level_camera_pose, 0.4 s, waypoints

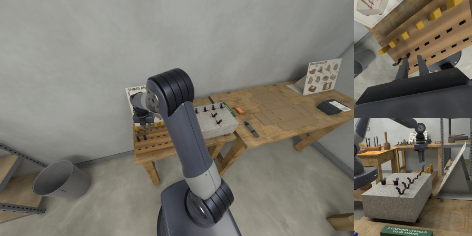R -188 592 459, 0 100 0, 100 0 0, 26. Base. Camera 699, 0 74 68, 100 0 0
R453648365500600500600500500026 B500500500

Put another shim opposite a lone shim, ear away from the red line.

R446652362499600500596501526026
